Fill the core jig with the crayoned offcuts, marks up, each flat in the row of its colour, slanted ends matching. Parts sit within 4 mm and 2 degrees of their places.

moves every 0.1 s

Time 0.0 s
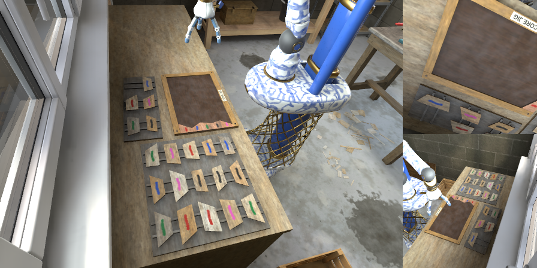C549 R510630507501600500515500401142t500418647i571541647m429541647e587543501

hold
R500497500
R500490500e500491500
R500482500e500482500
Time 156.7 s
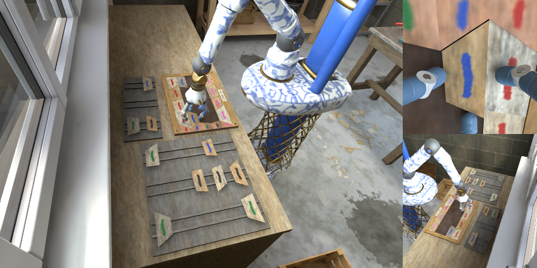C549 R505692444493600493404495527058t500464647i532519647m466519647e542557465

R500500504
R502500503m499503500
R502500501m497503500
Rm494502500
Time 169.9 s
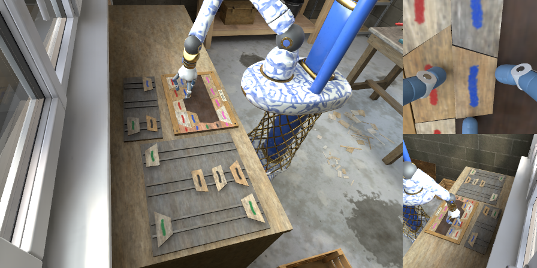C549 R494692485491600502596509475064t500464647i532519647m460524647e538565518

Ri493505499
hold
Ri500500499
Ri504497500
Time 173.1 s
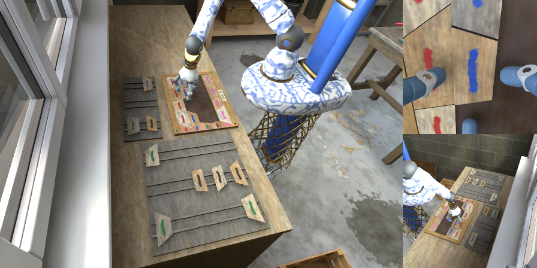C549 R496690481491600500596509474067t500464647i535522645m458524647e538564516

R495483502499509500500
R491484504499516499500
R487487504498523499500
R483492506497530499500
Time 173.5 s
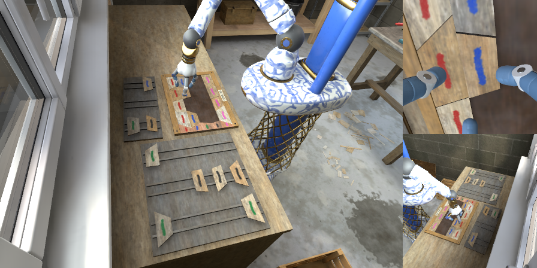C549 R492684483492600500588507453065t500464647i533519647m458524647e541561517

R481497507497534499500
R480500507497536498500e493507498
R479500506497537499500e492507497
R480500507498537499500
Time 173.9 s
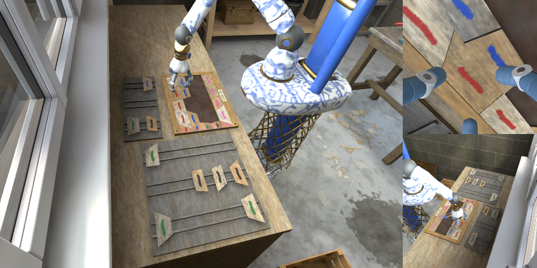C549 R484683486493600499554503416065t500464647i533519647m458524647e538563516

R480500507498537499500
R480500507498536499500
R480499507498536499500
R480499507498536499500
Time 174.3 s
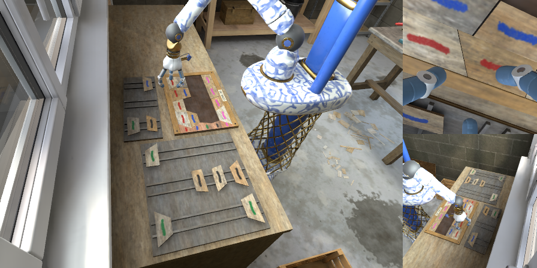C549 R476683489495600500505500400065t500464647i533519647m458524647e535566513

R480500507498537499500
R480500507499537499500
R480500507499536500500
R480499506499536500500
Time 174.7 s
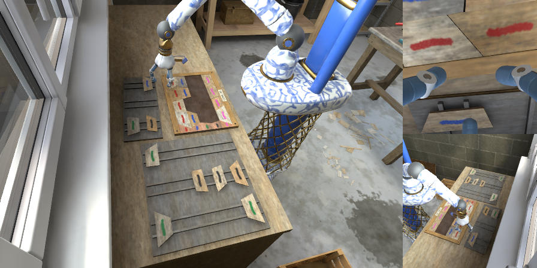C549 R468683492497600500453498412065t500464647i533519647m458524647e531569509

R480500507499536499500
R480500507499536499500
R480500507499536500500
R480499507499537500500e492514494
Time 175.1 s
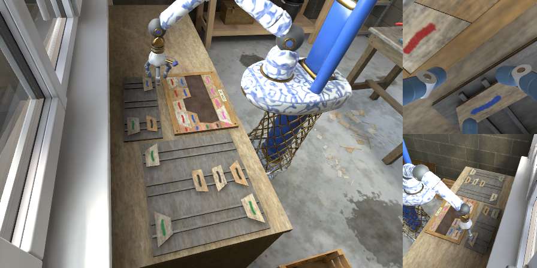C549 R460683496498600500415499447065t500464647i533519647m458524647e527574505

R480500507499537499500
R480503507500537499500
R481505506500535500500
R483507506500532500500
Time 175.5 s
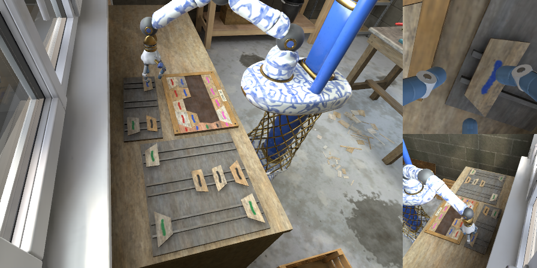C549 R452684499500600500400500497065t500464647i533519647m458524647e523582502

R485508506500528500500
R489507504500520500500
R493505502500513500500
R496503502500506500500
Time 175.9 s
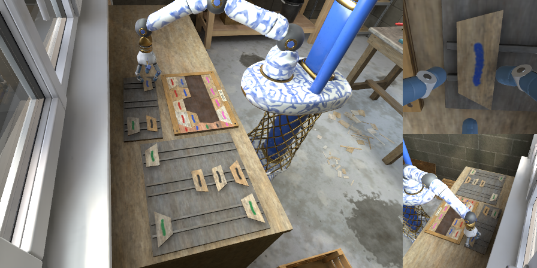C549 R447687501501600500404501528065t500464647i533519647m458524647e520589500

hold
hold
R501500500500500501500
hold
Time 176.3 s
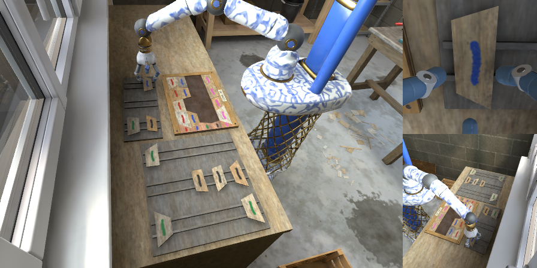C549 R447687501500600500404500529065t500464647i533519647m458524647e520590500

R500499500
hold
hold
hold
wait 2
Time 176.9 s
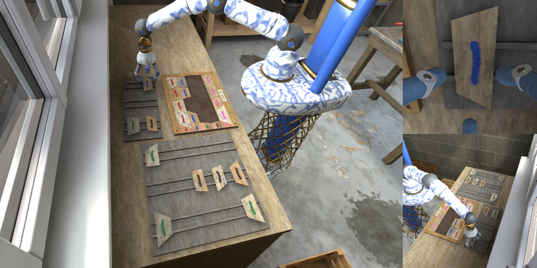C549 R447687501500600500404500529065t500464647i533519647m458524647e520589500

R499502498500500499500
R499504496
R499506496499500499500
R499506497
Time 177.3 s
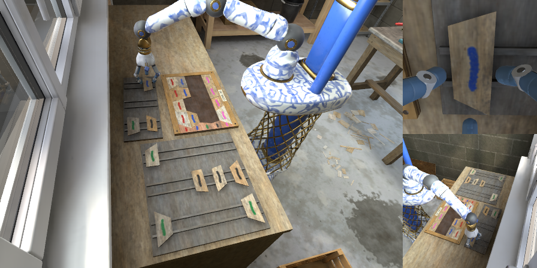C549 R446689500501600499404501529065t500464647i533519647m458524647e519592500

R499507498
R500508499
R500507500
R500504500
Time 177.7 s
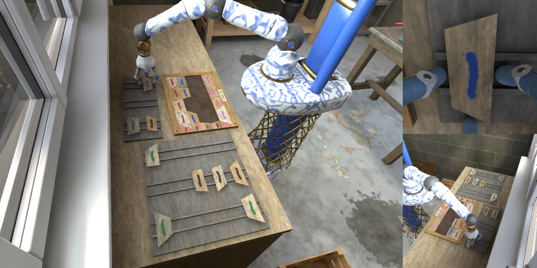C549 R446692499501600499404502529065t500464647i533519647m458524647e519594499

R500502500
hold
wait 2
Rt500503500i497498500
hold
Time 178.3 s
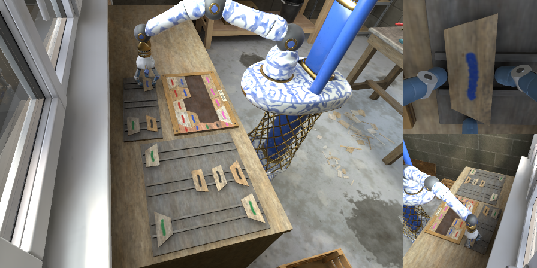C549 R446692499501600499404501529063t500466647i531518647m458524647e519594499

hold
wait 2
Rt500502499i498499500
Ri498498499
Rt500503499i497498499
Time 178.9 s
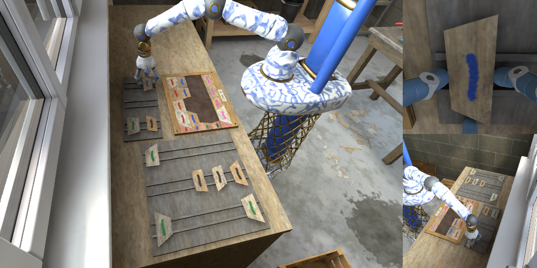C549 R446692499501600499404501529060t500468646i529517647m458524647e519594499

Ri497497499
hold
Ri498496499
hold
Rt500502500i499496500
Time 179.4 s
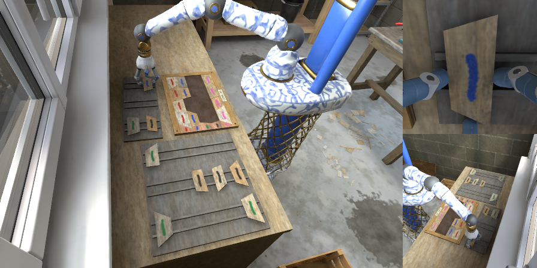C549 R446692499501600499404501529060t500468646i529517646m458524647e519594499

R500497500
R500493500
R500488500
R500485500
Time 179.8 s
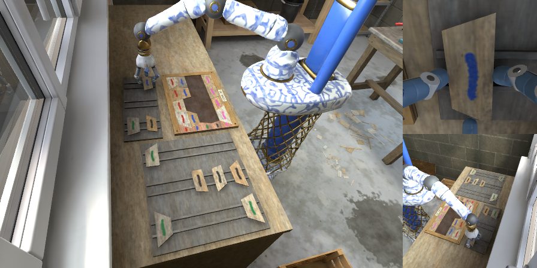C549 R446690499501600499404501529060t500468647i530516647m458524647e519593499

R501489500
hold
hold
hold
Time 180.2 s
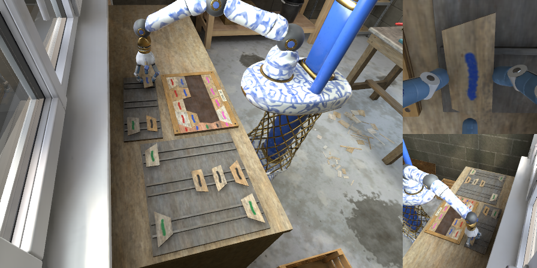C549 R446687499501600499404501529060t500468647i530516647m458524647e520591499

R502496498500496500500
R506492496499491500500
R511489493499484500500
R515490491499477500500
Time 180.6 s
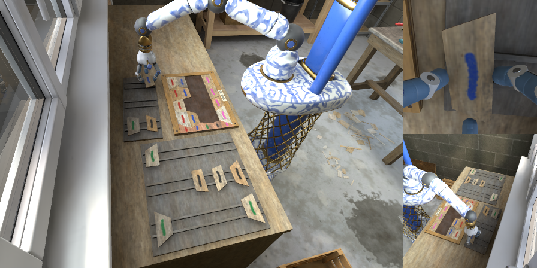C549 R448685497501600498402501517060t500468647i530516647m458524647e521587500

R519494488498470500500
R522498486497466500500
R524500485497464501500
R524499485497464501500e509484513
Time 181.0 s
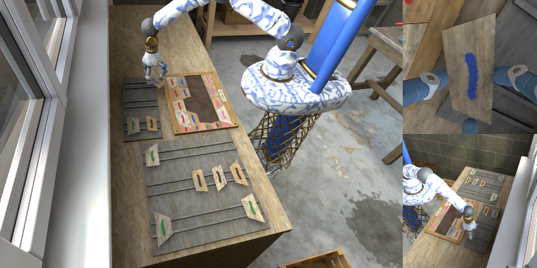C549 R457683492501600496404500471060t500468647i530516647m458524647e525578503

R523499485498464501500e509487513
R523500485498464502500
R524500485497464502500
R524500485497464502500
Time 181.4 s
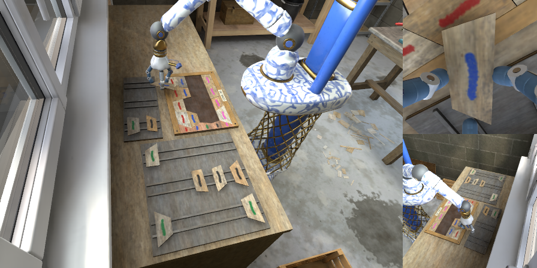C549 R466683485501600493431495427060t500468647i530516647m458524647e529572507

R523500485497464502500
R523500485497464502500
R523499485497464503500
R524500486497464504500
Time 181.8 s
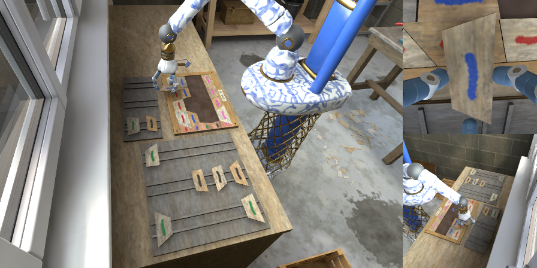C549 R475683478501599489477490403060t500468647i530516647m458524647e532569511

R524500486497464504500
R523500485498465504500
R523500485498465504500
R523500485497464504500
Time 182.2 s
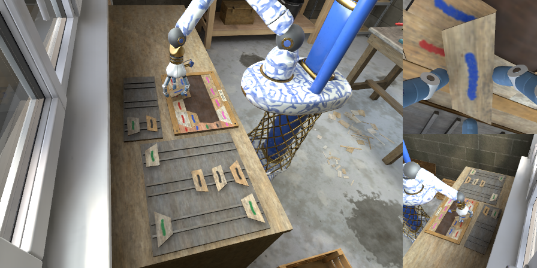C549 R485683471501599486529487405060t500468647i530516647m458524647e535567514

R524500485497464505500
R524500485497464505500e504501511
R524501485497465505500e502503510
R523503485497465505500e501504509
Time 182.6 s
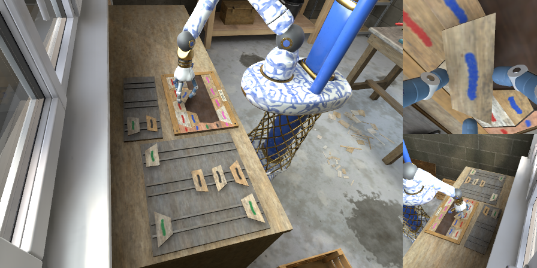C549 R495683465501599483573487432060t500468647i530516647m458524647e537567518

R521506486497469505500e499504505
R517508488498474505500e498505504
R512507492498481504500
R508505495499487502500
